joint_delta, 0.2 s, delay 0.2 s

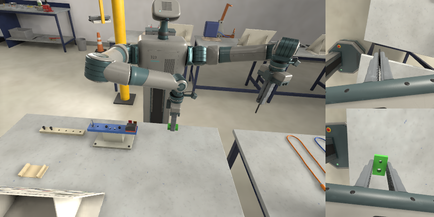R joints 103 11 -103 115 -83 75 22, 462 37 96, 1 0 -100, 98 -19 1, 36. L joints 122 69 -99 108 107 -106 -36, 498 451 279, 0 0 -100, 97 25 0, 5. Torso joints 681. Base. Camera 1150 -128 724, -80 12 -59, 10 99 6

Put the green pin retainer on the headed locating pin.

R550660508602538529430490 L500501500500499500499495 B500500500
